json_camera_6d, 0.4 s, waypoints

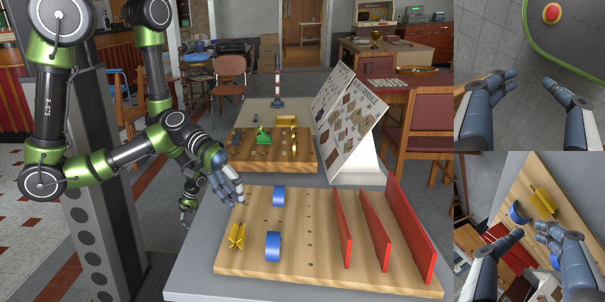R 23 115 759, 51 86 3, -46 25 85, 16, tips 0 -17 145, 12 16 146, -12 16 147. L -147 350 1466, 26 93 25, -96 28 -6, 40, tips 0 29 146, 12 -28 147, -12 -28 147. Base. Camera 1284, -7 -91 -40
{"right": {"position": [0.023, 0.115, 0.759], "rotation": [-0.727, 0.447, -0.522, -0.460, 0.248, 0.853], "gripper": 0.016, "thumb": [0.000, -0.017, 0.145], "index": [0.012, 0.016, 0.146], "middle": [-0.012, 0.016, 0.147]}, "left": {"position": [-0.147, 0.350, 1.466], "rotation": [0.132, 0.226, -0.965, -0.957, 0.284, -0.064], "gripper": 0.040, "thumb": [0.000, 0.029, 0.146], "index": [0.012, -0.028, 0.147], "middle": [-0.012, -0.028, 0.147]}, "base": [0.000, 0.000, 0.000]}

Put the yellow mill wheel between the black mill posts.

{"right": {"position": [-0.011, 0.128, 0.764], "rotation": [-0.460, 0.287, -0.840, -0.625, 0.568, 0.536], "gripper": 0.016, "thumb": [0.000, -0.017, 0.145], "index": [0.012, 0.016, 0.147], "middle": [-0.012, 0.016, 0.147]}, "left": {"position": [-0.147, 0.351, 1.466], "rotation": [0.132, 0.225, -0.965, -0.957, 0.284, -0.065], "gripper": 0.040, "thumb": [0.000, 0.029, 0.146], "index": [0.012, -0.028, 0.147], "middle": [-0.012, -0.028, 0.147]}, "base": [0.000, 0.000, 0.000]}
